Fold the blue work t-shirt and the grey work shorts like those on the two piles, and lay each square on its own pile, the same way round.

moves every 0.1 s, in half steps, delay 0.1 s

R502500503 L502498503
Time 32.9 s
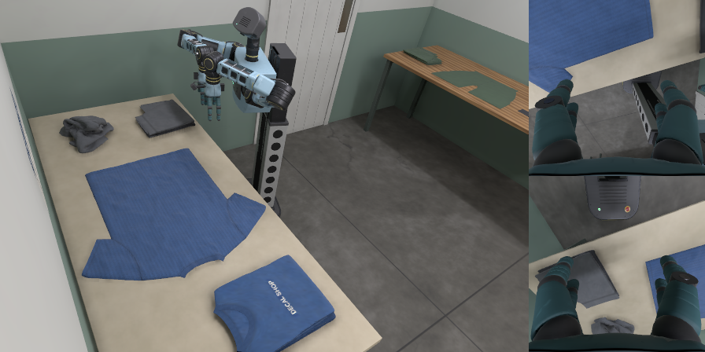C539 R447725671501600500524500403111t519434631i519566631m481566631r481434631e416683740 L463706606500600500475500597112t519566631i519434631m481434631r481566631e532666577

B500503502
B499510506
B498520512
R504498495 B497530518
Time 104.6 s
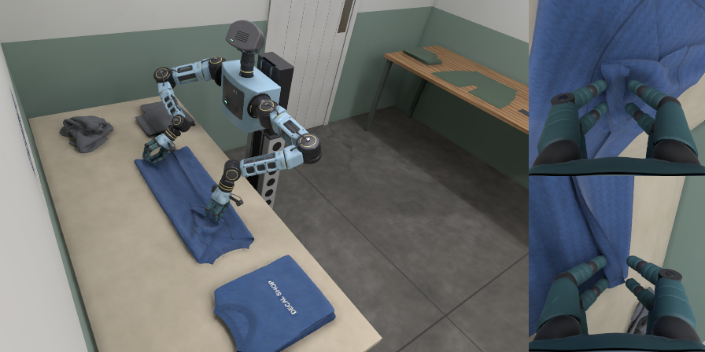C539 R392775599439568460443427463026t519479631i519521631m481521631r481479631e395717689 L477775515475595483456473414027t519521631i519479631m481479631r481521631e562698538

R514498513508500489500i500503500m500502500r500498500 L510500517508500486500
R517498514510500485500i500502500 L511500524510500485500t500501500
R519496514513500479500t500499500m500502500r500498500e496482500 L514498529510500485500t500501500i500499500m500499500r500501500
R523494517518500474500i500501500 L519498538511500483500
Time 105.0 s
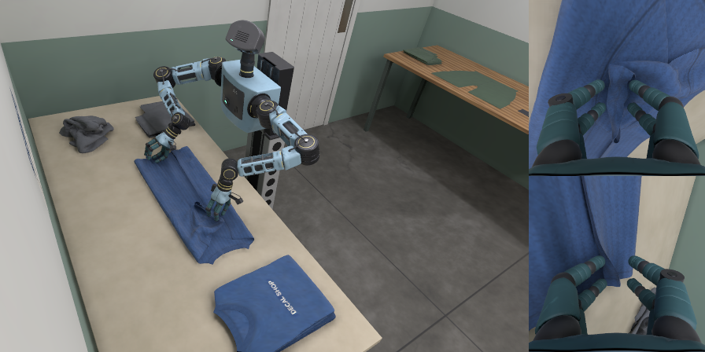C539 R395775601445575463438433459030t519477631i519524631m481523631r481477631e395716689 L479775518483598489454482413032t519524631i519476631m481476631r481524631e560699536

R527494519518500471500t500498500i500501500 L522498545511500483500t500501500i500499500m500499500r500501500
R530496522520500470500r500499500 L524500548511500483500
R533496523518498471500i500502500m500501500r500499500 L522498545512500484500t500501500i500499500m500499500r500501500
R534496525518498471500r500499500 L516498537510500485500
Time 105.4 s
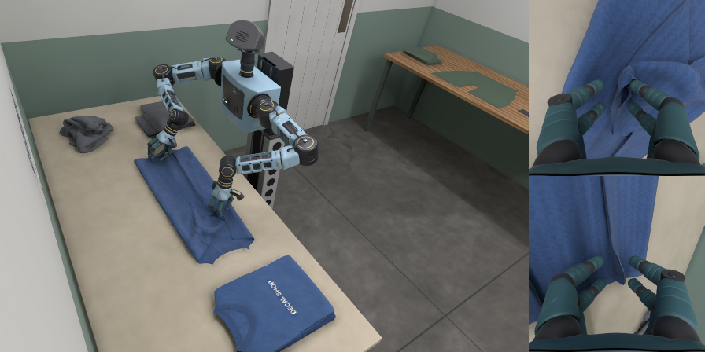C539 R399775604455584470429446454033t519475631i519524631m481524631r481476631e394714689 L482775524492599494453491412034t519525631i519475631m481475631r481525631e559699536

R534492525519496473500t500499500m500502500r500498500 L510494526508502486500
R535484526522490474500 L507486512506502490500
R535474526522482474500t500498500i500501500m500502500 L505472504503504494500
R536458528523478476500 L504452495
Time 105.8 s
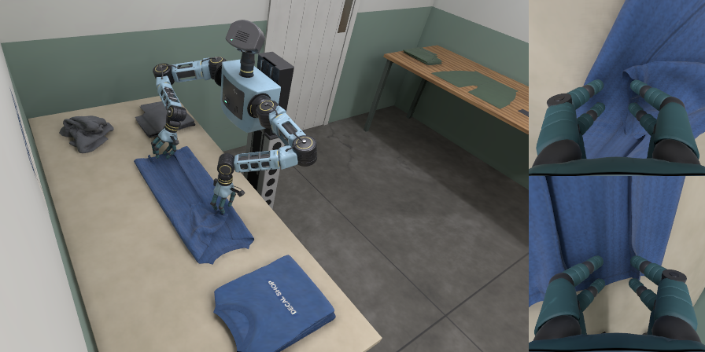C539 R405773608471594480424465445035t519474631i519526631m481526631r481474631e394712690 L484774529499600499452499412035t519526631i519475631m481475631r481525631e558699535

R539444529521476477500i500502500r500499500 L503434489502504499500
R539430529521476477500e495464496 L502416483500506500500
R541422528521476477500t500499500m500501500r500499500e496462493 L499408478
R534426525519480480500r500499500e497464490 L498414476500504500500
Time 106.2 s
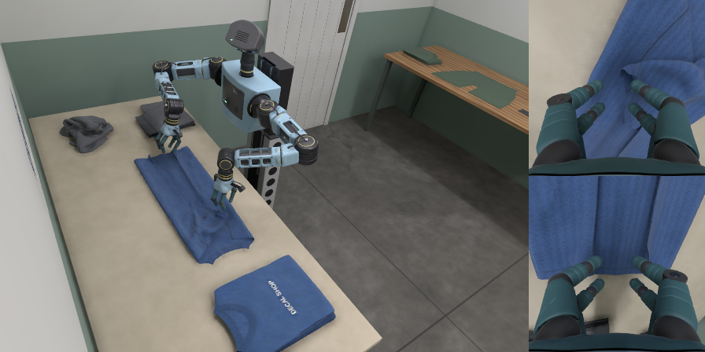C539 R411766612484598488427480434038t519473631i519527631m481527631r481473631e393708690 L485765527500600500450500413035t519526631i519475631m481474631r481525631e560698536

R530440520516484484500 L497428479
R518462515510490490500 L497454486500502500500
L499474494
R503492505
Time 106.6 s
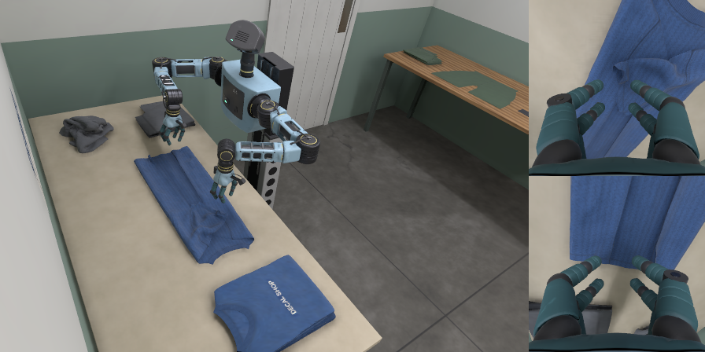C539 R416755615495600496433494426039t519472631i519528631m481528631r481472631e393703689 L484753523500600500448500414035t519526631i519475631m481474631r481525631e560697536

hold
hold
hold
B503503500
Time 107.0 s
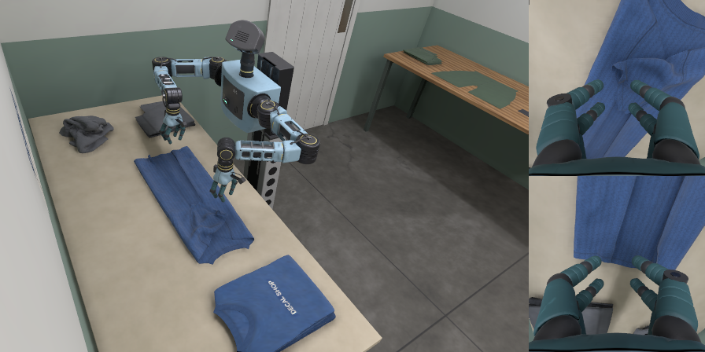C539 R416755616496600497434495425039t519472631i519528631m481528631r481472631e393703689 L484752523500600500448500415035t519526631i519475631m481474631r481525631e560697536

B513510500
B525519500
B533525500
B532524500
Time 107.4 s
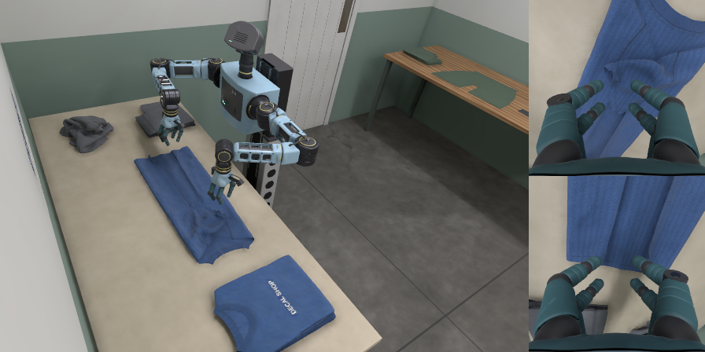C539 R413755606496600497434495425039t519472631i519528631m481528631r481472631e389703679 L480752513500600500448499415035t519526631i519475631m481474631r481525631e556697526

B522517500
hold
hold
hold
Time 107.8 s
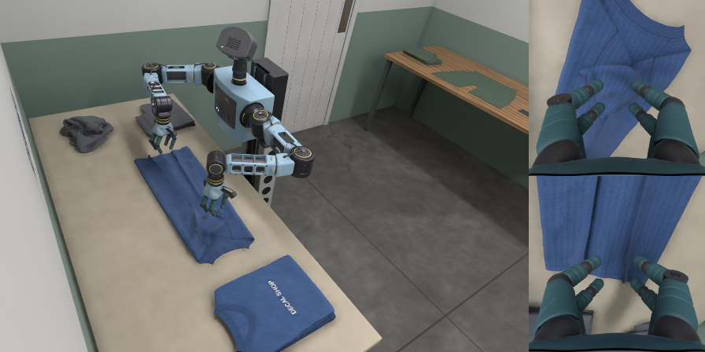C539 R410755597496600497434495425039t519472631i519528631m481528631r481472631e386703672 L477753504500600500448500415035t519526631i519475631m481474631r481525631e554697519

hold
hold
hold
hold
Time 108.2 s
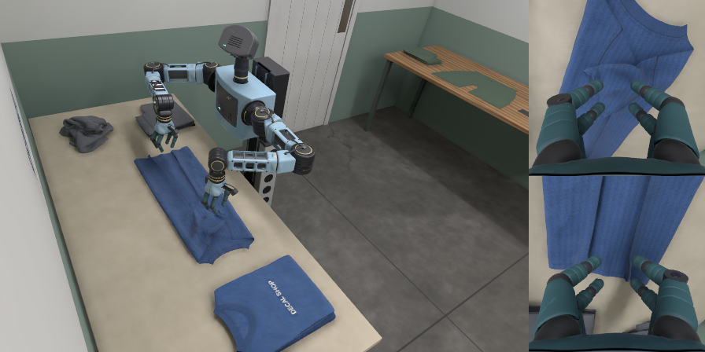C539 R410755598496600497434495425039t519472631i519528631m481528631r481472631e387703672 L478752506500600500448500415035t519526631i519475631m481474631r481525631e553697519

hold
L501496506
hold
hold
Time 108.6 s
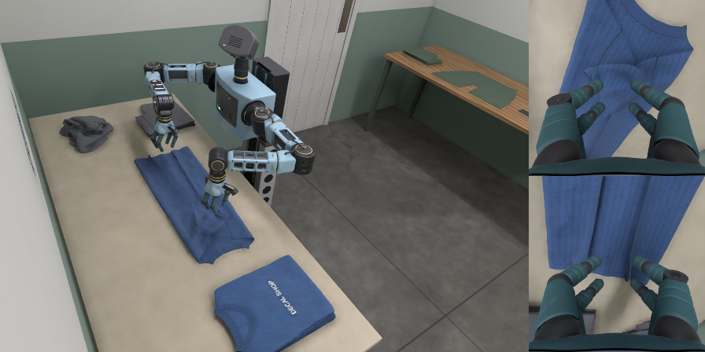C539 R410755599496600497434495425039t519472631i519528631m481528631r481472631e387703672 L478752506500600500448500415035t519526631i519475631m481474631r481525631e553697519

hold
hold
R506500510500494500500 L484498513500508500500
R511502519500488500500 L465498524500516500500
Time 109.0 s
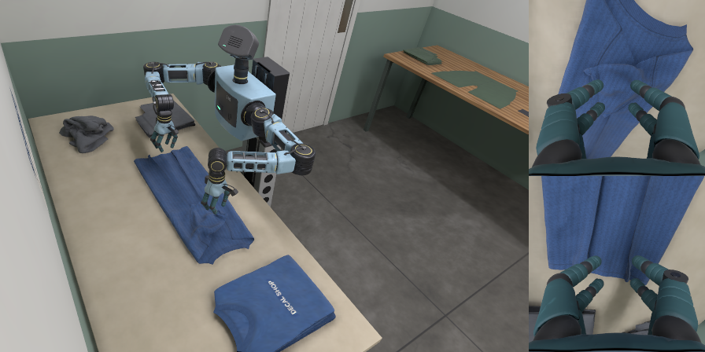C539 R410755599496600497434495425039t519472631i519528631m481528631r481472631e387703672 L478752506500600500448500415035t519526631i519475631m481474631r481525631e553697519

R519506531500478500500 L439498538500526500500
R524508539502470499500 L419498552500536500500
R529510544502464499500 L408498560500542500500
R530510545502462499500 L403498565500544500500
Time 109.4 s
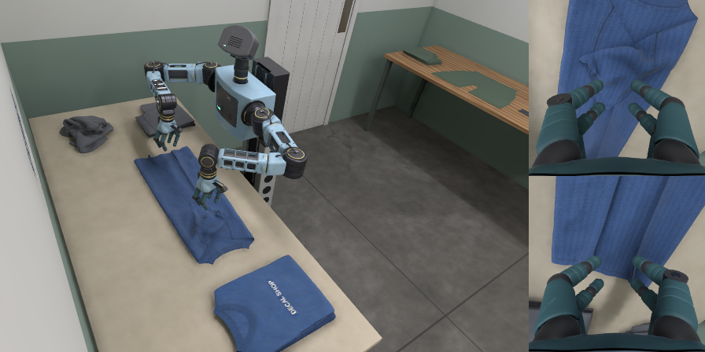C539 R413756603496600497443495418039t519472631i519528631m481528631r481472631e387703675 L468752512500600500436500424035t519526631i519475631m481474631r481525631e546699515

R529510544502462499500 L403498565498544501500
R528510542502462499500t500501500 L406498566499544503500
R527510540502462499500 L407498568501546502500
R527510540502462499500 L410500568501546502500e394512495
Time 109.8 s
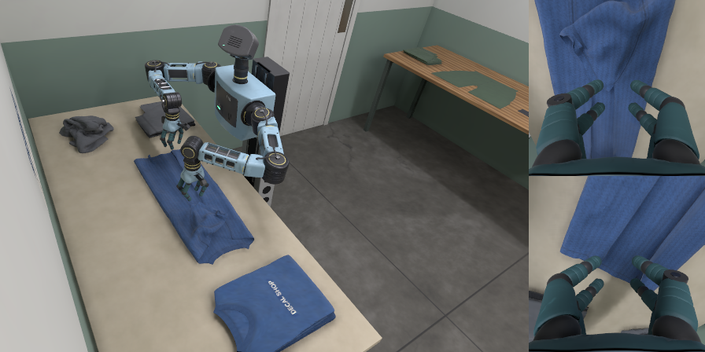C539 R418758610497600497462496407039t519472631i519528631m481528631r481472631e387704680 L452752522500600500419500442035t519526631i519475631m481474631r481525631e529703511

R526512538502462499500 L413500569500546500500
R525512537502462499500i500499500m500499500r500501500 L417500569498544501500
R523512533503462501500 L420498570499544503500
R522512531503462501500 L424498569501544502500
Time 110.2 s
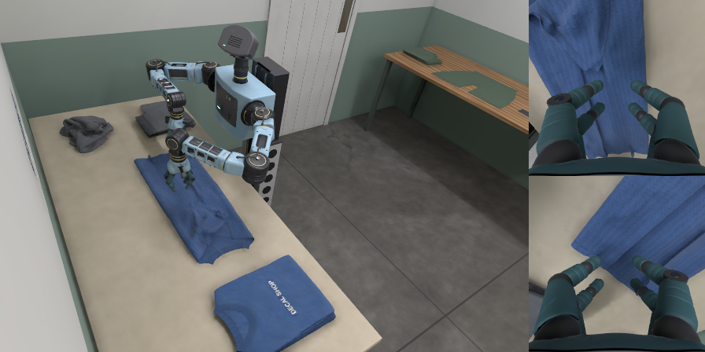C539 R422760616498600497486497401038t519473631i519527631m481527631r481473631e387705685 L436752534501600500405501467035t519526631i519475631m481474631r481525631e508705511

R521512530502462499500 L428498572501546502500
R519512526502462499500 L432500575501546502500
R516512525502462499500 L434500575499546503500
R515512524502464499500 L437502576499544503500
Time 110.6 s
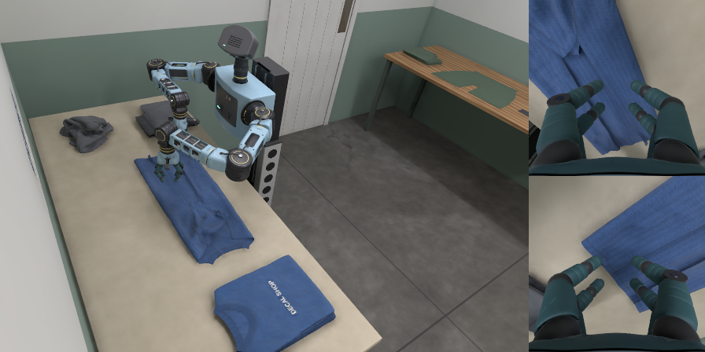C539 R425762620499600497505497400038t519473631i519527631m481527631r481473631e387706687 L426752544501600500401501490035t519526631i519475631m481474631r481525631e497706514

R514512522502464499500 L440506577500544500500
R515512519502462499500t500501500 L440510577500544500500
R513514516503462501500 L441514576501544502500
R510514513503462501500 L441516576501542502500
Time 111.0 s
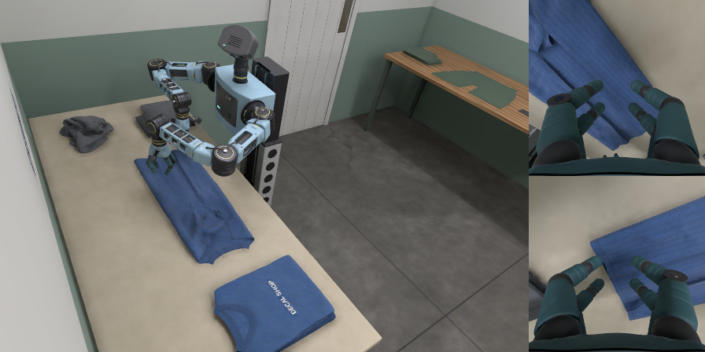C539 R427764623500600498525498403037t519473631i519527631m481527631r481473631e388707689 L415753556501600500401501515035t519526631i519475631m481474631r481525631e484707520

R509514511503462501500e500498500 L443520575501542502500
R508512510502462499500i500499500m500499500r500501500e501498502 L445524574499544503500
R506512506502466499500e500498500 L445528574499544503500
R505512504502470499500 L445530574499544503500
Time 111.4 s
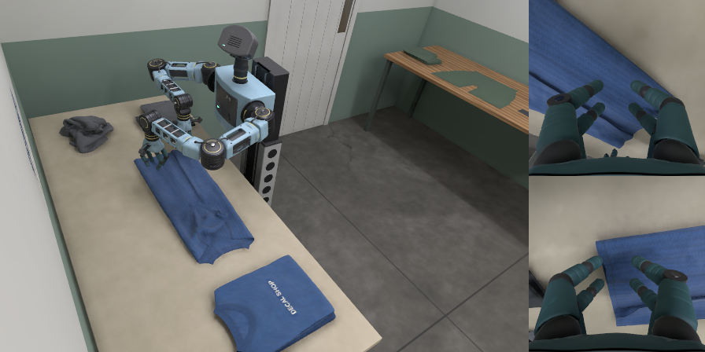C539 R428766625500600499548500412036t519474631i519527631m481526631r481474631e388707690 L404758570501600500409501541035t519526631i519475631m481474631r481525631e470708531

R503514501 L447534573501544502500
R503514501500490500500 L448536572501544502500
R503516501500496500500 L448538572501544502500
R503516501 L451538573501542502500
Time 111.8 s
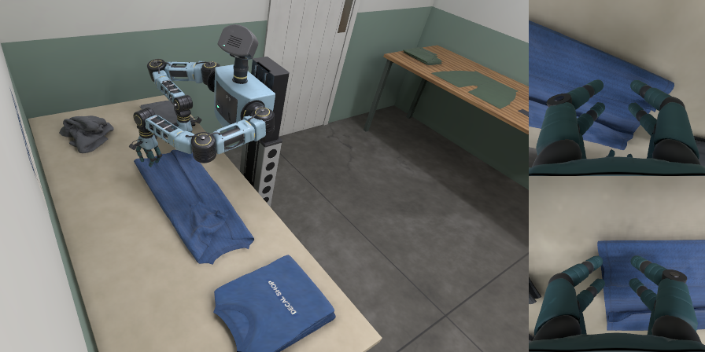C539 R428769625500600500555500416036t519474631i519526631m481526631r481474631e388708690 L395763582501600500422501562035t519526631i519475631m481474631r481525631e461709543

R503516501 L451540573501542502500
R502514499 L454540569499542503500
R502512499 L461536561499536503500
R502510499 L471528546499530503500
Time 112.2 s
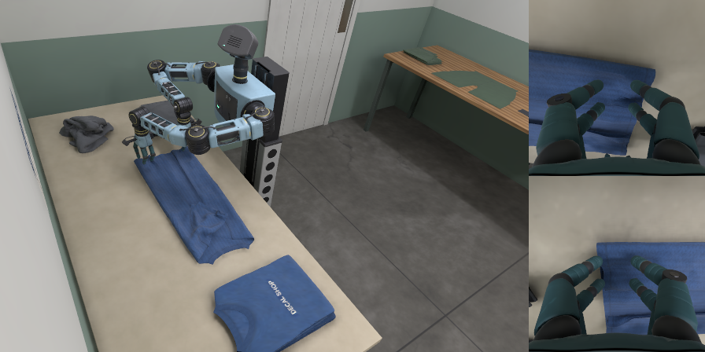C539 R428771625500600500555500417036t519474631i519526631m481526631r481474631e388709690 L387770593501600500438501579035t519526631i519475631m481474631r481525631e454711557

L483518528
L493508513
hold
hold
